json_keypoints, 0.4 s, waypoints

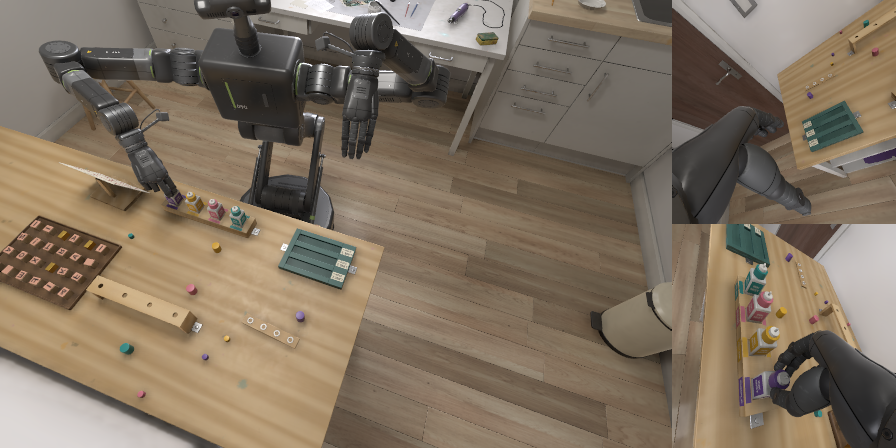R 420 -181 98, 0 0 -100, 69 73 0, 19, tips 15 30 124, 24 64 125, 6 64 125, -10 41 58, -22 40 52. L 348 351 336, 0 0 -100, -100 0 0, 96, tips 15 12 123, 21 -106 124, 4 -106 125, -13 -107 122, -28 -104 102. Base. Camera 973 409 901, -54 -7 -84, -17 98 2
{"right": {"points": [420.5, -180.7, 218.1, 407.1, -195.3, 98.2, 433.8, -166.9, 98.1], "thumb": [15.0, 30.1, 124.3], "index": [24.4, 64.5, 125.4], "middle": [6.3, 63.6, 125.2], "ring": [-9.9, 40.8, 57.5], "little": [-21.6, 40.5, 52.3]}, "left": {"points": [348.2, 351.0, 456.0, 290.4, 350.9, 335.9, 406.4, 350.9, 336.0], "thumb": [15.1, 12.0, 123.1], "index": [21.1, -105.7, 124.2], "middle": [4.0, -106.2, 125.3], "ring": [-12.5, -106.9, 121.5], "little": [-28.1, -104.4, 102.2]}, "base": [0.0, 0.0, 0.000]}

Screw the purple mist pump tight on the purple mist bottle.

{"right": {"points": [421.4, -180.8, 218.1, 409.0, -182.3, 98.2, 432.8, -179.4, 98.1], "thumb": [17.6, 48.2, 118.4], "index": [22.9, 55.1, 123.1], "middle": [5.4, 54.6, 121.2], "ring": [-9.9, 41.6, 56.3], "little": [-21.7, 41.6, 50.9]}, "left": {"points": [348.3, 350.9, 455.9, 290.6, 350.8, 335.8, 406.6, 350.8, 336.0]}, "base": [0.0, 0.2, 0.000]}
